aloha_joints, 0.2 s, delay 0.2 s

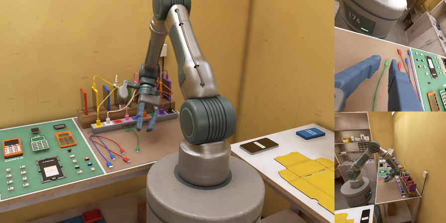R joints -15 40 108 20 77 -9, 362 173 76, -72 16 -67, -6 95 30, 24. Torso joints 171. Base. Camera -764 212 622, 91 -11 -39, -11 -99 3
[-0.255, 0.700, 1.879, 0.355, 1.350, -0.159, 0.27, 0.171, 0.000, 0.000, 0.000]

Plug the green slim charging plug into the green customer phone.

[-0.319, 0.855, 1.775, 0.304, 1.533, -0.032, 0.27, 0.171, 0.000, 0.000, 0.000]
